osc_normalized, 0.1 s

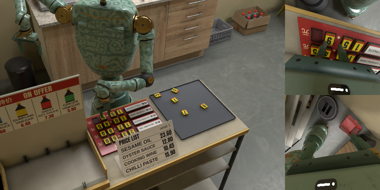R 273 -389 1100, 0 0 -100, 0 -100 0, 110. L 428 102 852, 0 0 -100, -65 76 0, 36. Base. Camera 1574 554 2140, -72 -15 -68, -22 97 3

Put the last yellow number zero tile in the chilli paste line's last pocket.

[0.000, 0.000, 0.000, 0.000, 0.000, 0.000, -1.00, -0.020, 0.149, 0.001, 0.000, -0.001, 0.032, 0.31, 0.000, 0.000, 0.000]
